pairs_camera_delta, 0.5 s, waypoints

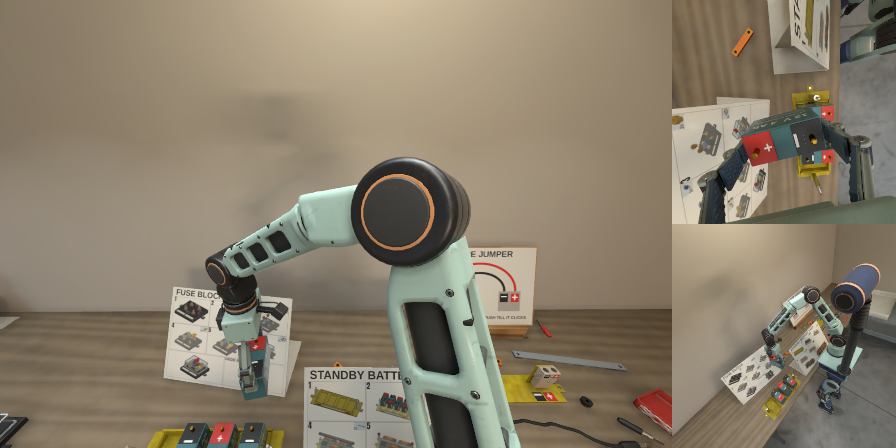R -196 329 543, 0 90 43, 18 42 -89, 109. Base. Camera 797, 0 -90 -44

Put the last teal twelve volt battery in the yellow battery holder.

position x=-110 y=+54 z=-21 rotation rx=+0.5 ry=+4.3 rz=+2.5 grip=-12 | base forward=+0 left=+0 turn_left=+0.0
